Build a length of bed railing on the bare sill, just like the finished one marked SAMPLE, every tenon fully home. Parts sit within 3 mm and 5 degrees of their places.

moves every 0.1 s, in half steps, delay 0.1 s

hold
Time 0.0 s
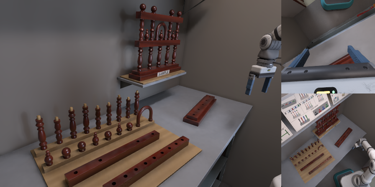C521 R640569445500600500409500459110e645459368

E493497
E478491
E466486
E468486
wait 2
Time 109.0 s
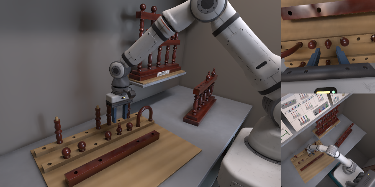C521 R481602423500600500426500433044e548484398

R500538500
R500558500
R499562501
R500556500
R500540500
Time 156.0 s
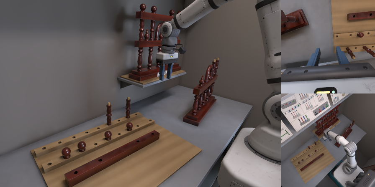C521 R530564460501600500426501433044e589461402

R380542436
R377542447
R370542461
R367542472
R365542484
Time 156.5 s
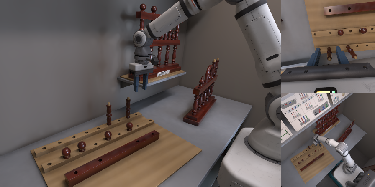C521 R499575446501600500426501433044e570469402

R369540492
R378538496
R398536497
R429532499
R457524501
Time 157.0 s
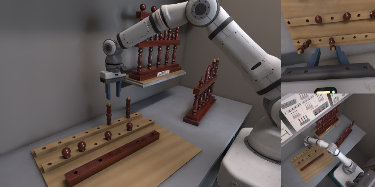C521 R469585443501600500426501433044e548487406

hold
hold
hold
hold
hold
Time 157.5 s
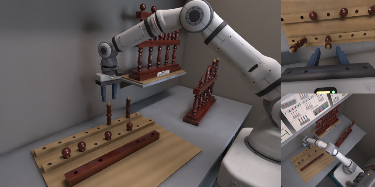C521 R466587443500600500426500433044e544492407

R499518499
R499538499
R499560499
R500566500
R501558501
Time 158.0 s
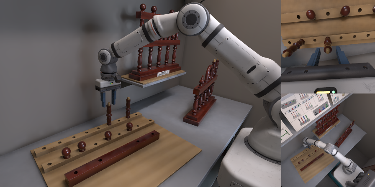C521 R465596443500600500426500433044e542495407

R500542500
R500522500
hold
hold
hold
R500500500500500500460
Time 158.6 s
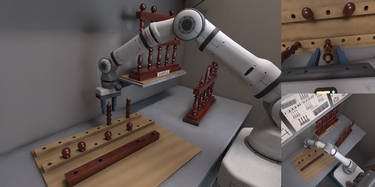C521 R465603443500600500426500433044e539499408

R500500500500500500460
R500500500500500500460
R500498500500500500464
hold
hold
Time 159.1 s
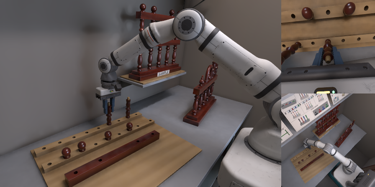C521 R465603443500600500426500433024e539499409

R501490499
R501472499
R501466499
R500478500
hold
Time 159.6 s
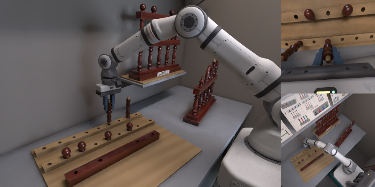C521 R466598443500600500426500433024e540497408

hold
hold
R508482500
R520464501
R551446503
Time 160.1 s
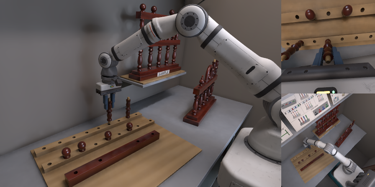C521 R466596443500600500426500433024e541496408

R583440503
R610438506
R621440506
R625444511
R627444515
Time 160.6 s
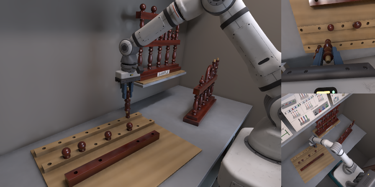C521 R490581444499600500426499433024e558477405

R628444525
R626442532
R621444542
R619444549
R616444557
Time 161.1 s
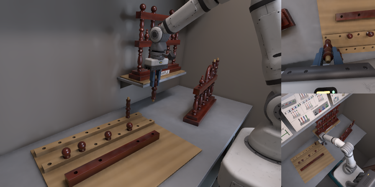C521 R522567452499600500426499433024e582463400

R614444561
R614444561
R614444561
R614444561
R613444563
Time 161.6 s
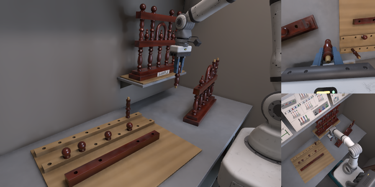C521 R551553467499600500426499433024e599457397

R613444563
R614444564
R615448566
R613458563
R598496555
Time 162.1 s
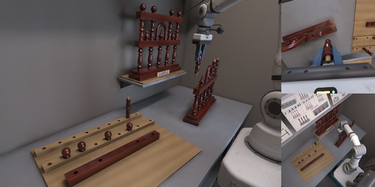C521 R580539483499600500426499433024e607456397

R577534544
R545552526
R519546512
R504526502
hold
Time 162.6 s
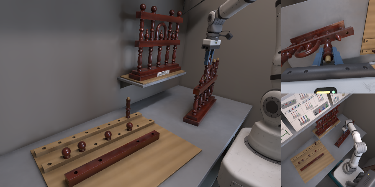C521 R594547490500600500426500433024e610458403

hold
hold
R499508501
R497516503
R497520503
R497520500
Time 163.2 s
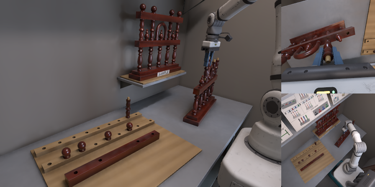C521 R594549490500600500426500433024e610458404

R497522500
R499524501
R500524500
R500522500
R501520499
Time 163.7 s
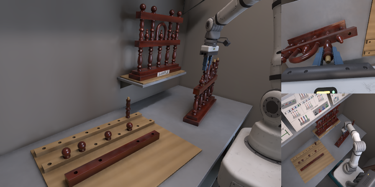C521 R593555491500600500426500433024e609459407

R500518500
hold
hold
R500500500
hold
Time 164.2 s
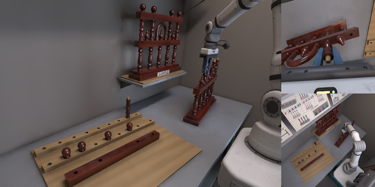C521 R593558490500600500426500433024e609459408

hold
hold
R500500500500500500520
hold
hold
hold
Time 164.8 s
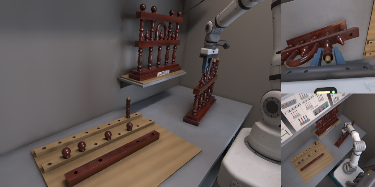C521 R593558490500600500426500433036e609459407

hold
hold
R500498500
R500486500
R500468500
R499438499503506500500
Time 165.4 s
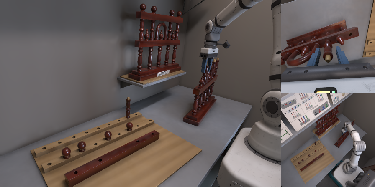C521 R593556490500600500426500433044e609459407

R495412497503518500500
R468412483503538500500
R434432465506556500500
R405476451506560500500
R390516440506556500500
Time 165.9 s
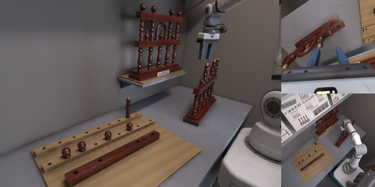C521 R584538486501600504409502458044e609457398

R386546439504552502500
R384556437504548502500
R386558436504548502500
R386560439504548502500
R386560439504548502500
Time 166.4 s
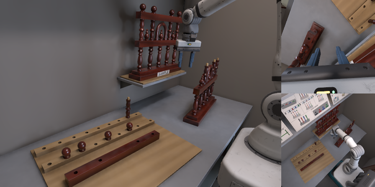C521 R555549470503600508400503502044e603456393

R386560439504548502500
R384560437504546502500
R384560440504546502500
R381562451504548502500
R379564467504548502500
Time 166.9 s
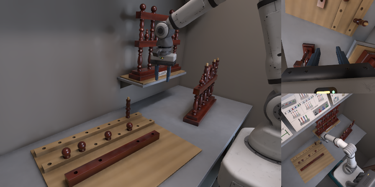C521 R526564455507599511410502543044e587460397

R377566495504536502500
R378566523501518501500
R393562545
R408556556
R434546549
